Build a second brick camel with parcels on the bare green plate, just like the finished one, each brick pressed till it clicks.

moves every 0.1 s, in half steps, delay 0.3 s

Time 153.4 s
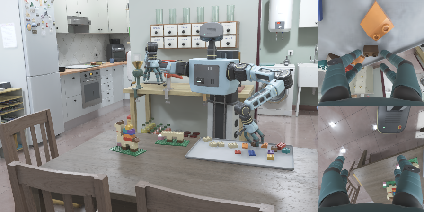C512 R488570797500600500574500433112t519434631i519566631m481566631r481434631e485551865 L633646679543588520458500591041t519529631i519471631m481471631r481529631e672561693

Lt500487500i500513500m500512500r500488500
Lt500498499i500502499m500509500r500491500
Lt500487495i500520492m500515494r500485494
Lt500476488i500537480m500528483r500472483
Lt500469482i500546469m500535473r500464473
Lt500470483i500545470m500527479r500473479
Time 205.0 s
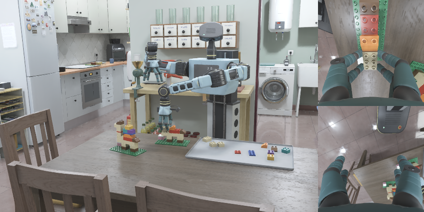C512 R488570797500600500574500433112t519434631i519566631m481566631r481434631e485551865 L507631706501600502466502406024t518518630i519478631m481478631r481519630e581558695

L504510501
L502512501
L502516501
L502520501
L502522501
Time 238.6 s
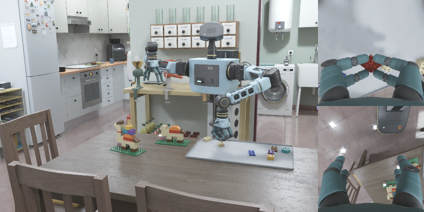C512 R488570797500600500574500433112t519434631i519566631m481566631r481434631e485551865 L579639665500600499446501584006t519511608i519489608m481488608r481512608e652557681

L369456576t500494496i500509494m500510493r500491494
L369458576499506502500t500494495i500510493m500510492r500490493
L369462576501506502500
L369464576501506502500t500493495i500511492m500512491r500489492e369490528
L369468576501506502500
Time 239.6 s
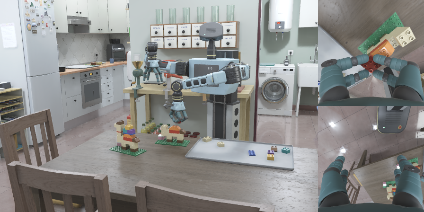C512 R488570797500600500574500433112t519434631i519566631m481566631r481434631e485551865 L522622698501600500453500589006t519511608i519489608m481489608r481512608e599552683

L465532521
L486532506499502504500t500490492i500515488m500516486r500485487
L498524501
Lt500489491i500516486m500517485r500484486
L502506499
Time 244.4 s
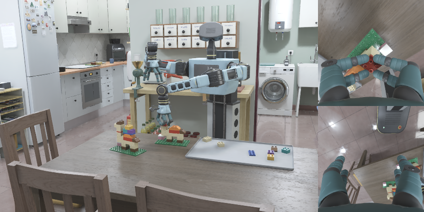C512 R488570797500600500574500433112t519434631i519566631m481566631r481434631e485551865 L505630707502600496459505591006t519511608i519489608m481489608r481512608e579558698

Lt500502500i500498500m500498500r500502500
Lt500505500i500495500m500495500r500505500
Lt500509501i500490501m500490501r500510500
L502500501t500508501
Lt500506501
Lm500497500
hold
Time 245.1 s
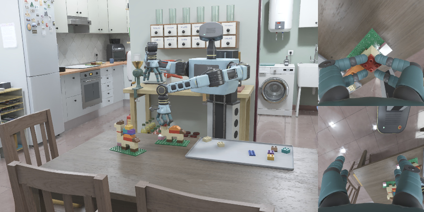C512 R488570797500600500574500433112t519434631i519566631m481566631r481434631e485551865 L505629707502600496459505591019t519518608i519483608m481483609r481518608e579558698

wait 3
L504486501
L507472498
L522458490500494500500
L544450480500486500500
L583454460502474501500
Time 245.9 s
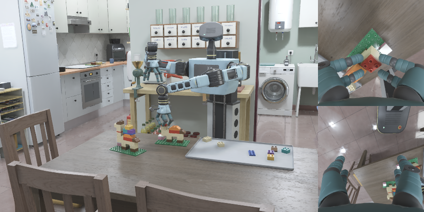C512 R488570797500600500574500433112t519434631i519566631m481566631r481434631e485551865 L505629707502600496459505591027t519522609i519478609m481478609r481522609e579558698

L615462442502468501500
L639478431502464501500e628472425
L649490427502464501500
L651502428502466499500
L651510428502466499500
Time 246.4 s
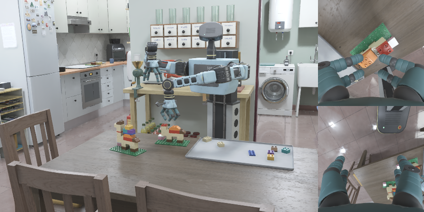C512 R488570797500600500574500433112t519434631i519566631m481566631r481434631e485551865 L516620701502600496448504585027t519522609i519478609m481478609r481522609e590552688

L649516427502468499500
L649520425502468499500
L649524427502468499500
L651528428502468499500e637512518
L648530429501468498500
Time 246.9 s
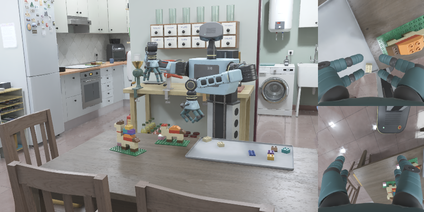C512 R488570797500600500574500433112t519434631i519566631m481566631r481434631e485551865 L547620685501600498428502569027t519522609i519478609m481478609r481522609e622550677

L648532429501470498500
L646534429501470498500
L646538429500468500500
L646540429500466500500
L644542430500466500500
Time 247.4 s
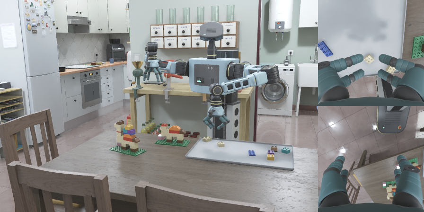C512 R488570797500600500574500433112t519434631i519566631m481566631r481434631e485550865 L581627667501600499413501549027t519522609i519478609m481478609r481522609e656554683

L629542438500468500500
L607540448500470500500
L575540464500476500500
L549538477498482499500
L526530489
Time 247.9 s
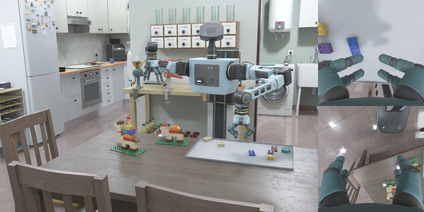C512 R488570797500600500574500433112t519434631i519566631m481566631r481434631e485550865 L610635652500600501404500527027t519522609i519478609m481478609r481522609e672557692

L511522497
L504512501
hold
hold
hold
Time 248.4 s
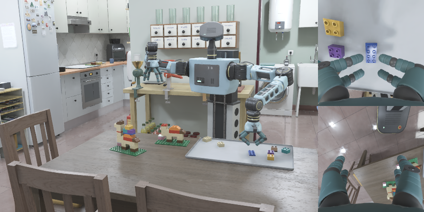C512 R488570797500600500574500433112t519434631i519566631m481566631r481434631e485550865 L619642648500600500401500517027t519522609i519478609m481478609r481522609e673558693

hold
hold
L499498502
hold
L498498501
hold
L499500502
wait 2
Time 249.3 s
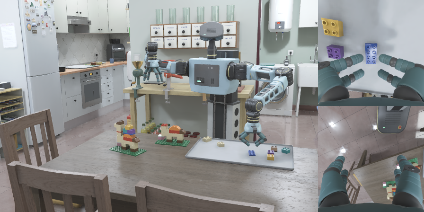C512 R488570797500600500574500433112t519434631i519566631m481566631r481434631e485550865 L618643648500600500401500517027t519522609i519478609m481478609r481522609e673558693

L501514502t500495500i500505500m500505500r500496500
L501528502
L501540502r500496500
L501540502t500499499i500502499m500502499
L501536502t500496497i500507496m500507496r500493497
L501528502t500499500i500501500m500501500r500498500
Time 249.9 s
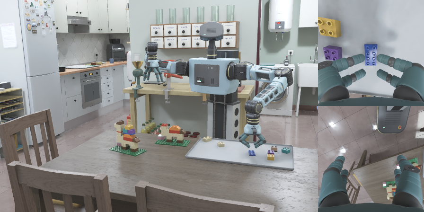C512 R488570797500600500574500433112t519434631i519566631m481566631r481434631e485550865 L618647648500600500401500517019t519517609i519483609m481482609r481519608e672558692

L502518501500500500500t500500501r500499501
L499510502i500497502
hold
Lm500498502
L502504501
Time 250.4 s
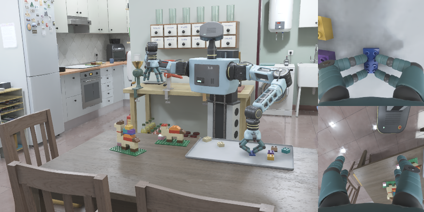C512 R488570797500600500574500433112t519434631i519566631m481566631r481434631e485550865 L618652648500600500401500517015t519516609i519485608m481485607r481516608e670559691

Lm500497503
hold
Lm500496504
Lt500495500i500505500m500502503r500495500
hold
Lt500495500m500503502r500495500
Lt500500499i500500499m500503502r500500499
L502504501m500503502
Lm500503502r500501499
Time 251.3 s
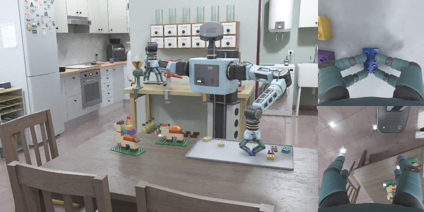C512 R488570797500600500574500433112t519434631i519566631m481566631r481434631e485550865 L618652648500600500401500517014t519514610i519484610m481487607r481514610e669559690

Lm500503502
Lm500503502
Lm500503502
Lm500498502r500499500
Lt500494496i500509494m500505496r500491494
